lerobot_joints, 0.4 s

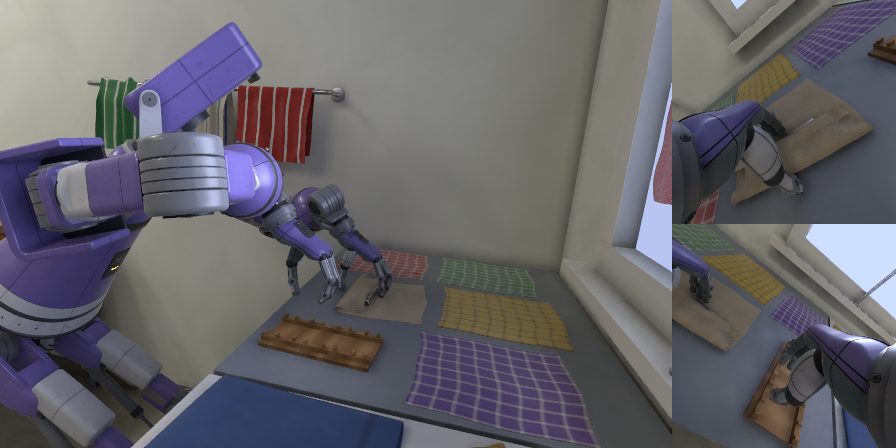R joints 142 34 -100 131 -117 91 -73, 469 -57 859, 0 0 -100, 99 -15 0, 40, tips 15 19 125, 21 74 125, 4 75 125, -12 75 122. L joints 85 44 -45 117 42 -87 43, 558 152 797, 1 0 -100, -99 15 -1, 80, tips 15 1 125, 21 -94 126, 4 -94 126, -12 -95 122. Torso joints 260. Base. Camera 593 -818 1157, -11 97 -21, 99 12 6
{"right_j1.pos": 141.5, "right_j2.pos": 33.8, "right_j3.pos": -99.8, "right_j4.pos": 131.1, "right_j5.pos": -117.2, "right_j6.pos": 91.1, "right_j7.pos": -73.1, "right_grip.pos": 42, "right_thumb_x.pos": 15.0, "right_thumb_y.pos": 19.3, "right_thumb_z.pos": 124.6, "right_index_x.pos": 21.3, "right_index_y.pos": 74.5, "right_index_z.pos": 125.5, "right_middle_x.pos": 4.0, "right_middle_y.pos": 74.8, "right_middle_z.pos": 125.5, "right_ring_x.pos": -12.4, "right_ring_y.pos": 75.0, "right_ring_z.pos": 121.9, "left_j1.pos": 85.4, "left_j2.pos": 44.0, "left_j3.pos": -45.5, "left_j4.pos": 117.2, "left_j5.pos": 41.9, "left_j6.pos": -86.9, "left_j7.pos": 43.5, "left_grip.pos": 83, "left_thumb_x.pos": 14.6, "left_thumb_y.pos": 0.8, "left_thumb_z.pos": 124.5, "left_index_x.pos": 20.8, "left_index_y.pos": -94.3, "left_index_z.pos": 125.9, "left_middle_x.pos": 3.9, "left_middle_y.pos": -94.3, "left_middle_z.pos": 125.6, "left_ring_x.pos": -12.2, "left_ring_y.pos": -94.8, "left_ring_z.pos": 121.9, "t1.pos": 260.3, "forward.pos": 0.0, "left.pos": 0.0, "turn_left.pos": 0.0}

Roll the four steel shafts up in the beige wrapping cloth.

{"right_j1.pos": 141.5, "right_j2.pos": 33.8, "right_j3.pos": -99.8, "right_j4.pos": 131.1, "right_j5.pos": -117.2, "right_j6.pos": 91.1, "right_j7.pos": -73.2, "right_grip.pos": 42, "right_thumb_x.pos": 15.4, "right_thumb_y.pos": 18.5, "right_thumb_z.pos": 124.2, "right_index_x.pos": 21.3, "right_index_y.pos": 74.5, "right_index_z.pos": 125.5, "right_middle_x.pos": 4.1, "right_middle_y.pos": 74.8, "right_middle_z.pos": 125.4, "right_ring_x.pos": -12.4, "right_ring_y.pos": 75.0, "right_ring_z.pos": 121.9, "left_j1.pos": 85.9, "left_j2.pos": 43.4, "left_j3.pos": -45.5, "left_j4.pos": 116.0, "left_j5.pos": 42.6, "left_j6.pos": -87.2, "left_j7.pos": 43.0, "left_grip.pos": 61, "left_thumb_x.pos": 14.7, "left_thumb_y.pos": -11.7, "left_thumb_z.pos": 124.6, "left_index_x.pos": 20.8, "left_index_y.pos": -84.6, "left_index_z.pos": 126.0, "left_middle_x.pos": 3.9, "left_middle_y.pos": -81.3, "left_middle_z.pos": 125.6, "left_ring_x.pos": -12.2, "left_ring_y.pos": -82.4, "left_ring_z.pos": 121.9, "t1.pos": 260.3, "forward.pos": 0.0, "left.pos": 0.0, "turn_left.pos": 0.0}
